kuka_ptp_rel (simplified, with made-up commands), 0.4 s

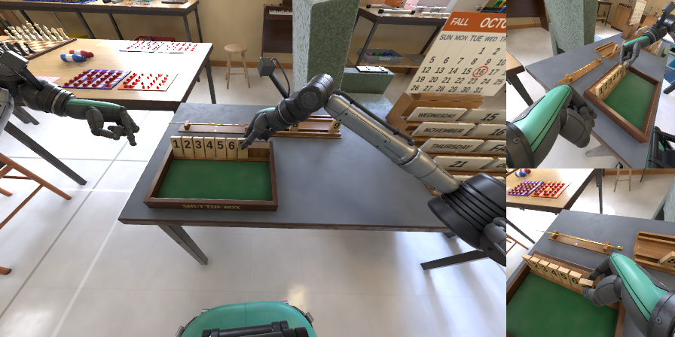R joints 74 40 -54 104 68 -69 71, 578 -22 65, -24 63 -74, 95 0 -31, 1, tips 15 34 124, 16 56 126, 6 45 62, -10 42 56, -22 41 51. L joints 68 42 -21 66 97 -102 -10, 573 273 84, -53 -48 -70, -75 64 13, 0, tips 21 -44 81, 18 -48 125, 6 -43 74, -10 -40 66, -22 -39 60. Torso joints 115. Base. Head -5 33. Camera 220 -8 387, 63 -7 -77, -8 -100 3

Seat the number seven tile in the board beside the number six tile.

R: PTP_REL {A1 0.57, A2 -0.73, A3 -1.48, A4 1.61, A5 -6.77, A6 -2.42, A7 9.40}
R: GRIP(0.0)
